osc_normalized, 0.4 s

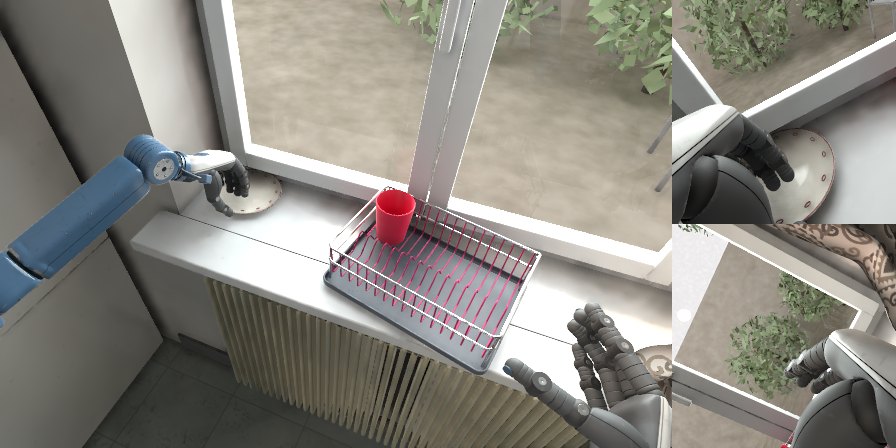R 754 -223 1168, 38 91 16, 92 -37 -9, 136, tips 21 -15 175, 30 148 177, 6 149 178, -18 150 173, -40 147 146. L 876 541 911, 17 -15 -97, -96 -25 -13, 49, tips 22 -31 176, 30 -101 178, 6 -101 178, -18 -103 173, -39 -106 155. Camera 350 -136 1668, 58 39 -71, 58 -81 3

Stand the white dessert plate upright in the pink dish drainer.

[0.000, 0.000, 0.000, 0.000, 0.000, 0.000, -1.00, 0.000, 0.000, 0.000, 0.000, 0.000, 0.000, 0.000, 0.000, 0.000, 0.000, 0.000, 0.000, 0.000, 0.000, 0.000, -0.007, -0.011, -0.109, 0.000, 0.000, 0.000, 0.28, 0.000, 0.000, 0.000, 0.000, -0.011, -0.002, 0.000, 0.000, 0.000, 0.000, 0.000, 0.000, 0.000, 0.000, 0.000]
